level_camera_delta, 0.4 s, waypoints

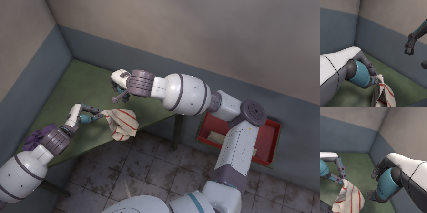R -168 1019 544, -12 99 -6, -49 -1 87, 41, tips 22 27 153, 30 89 154, 6 89 154. L -279 1124 497, 70 65 29, 39 -1 -92, 0, tips 20 -50 154, 30 -62 155, 6 -58 153. Base. Camera 1286, 0 90 43, 100 0 0

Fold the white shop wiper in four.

R528502508491503516500t500500500i500500500m500500500 L476456489498500505500t504472489i498519491m500506496 B500500500
